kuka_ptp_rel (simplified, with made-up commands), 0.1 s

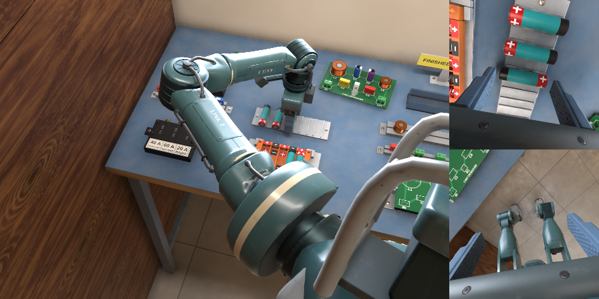R joints 95 23 -76 113 -79 103 -88, 351 -39 1080, 0 0 -100, 0 -100 0, 110. L joints 89 83 -106 94 -91 73 -46, 395 496 885, 0 0 -100, 84 54 0, 74. Torso joints 412. Base. Camera -206 15 1827, 35 45 -82, 76 -65 -4

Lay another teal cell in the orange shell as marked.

L: PTP_REL {A1 -0.03, A2 -0.05, A3 -0.03, A4 -0.01, A5 -0.01, A6 -0.05, A7 0.05}
